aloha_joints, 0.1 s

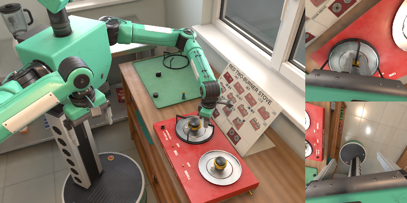R joints 117 65 -88 123 -65 106 -101, 422 -301 482, -1 0 -100, -30 -95 0, 110. L joints 72 39 -87 91 76 -83 55, 621 209 135, -1 0 -100, 5 -100 0, 18. Torso joints 756. Base. Camera 876 -677 1055, -40 65 -65, 87 49 -6
[1.263, 0.681, -1.514, 1.584, 1.330, -1.441, 0.964, 0.16, 2.049, 1.138, -1.530, 2.152, -1.126, 1.845, -1.754, 1.00, 0.756, 0.000, 0.000, 0.000]

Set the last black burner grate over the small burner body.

[1.298, 0.716, -1.498, 1.637, 1.356, -1.472, 0.976, 0.23, 2.049, 1.139, -1.530, 2.154, -1.127, 1.844, -1.753, 1.00, 0.757, 0.000, 0.000, 0.000]
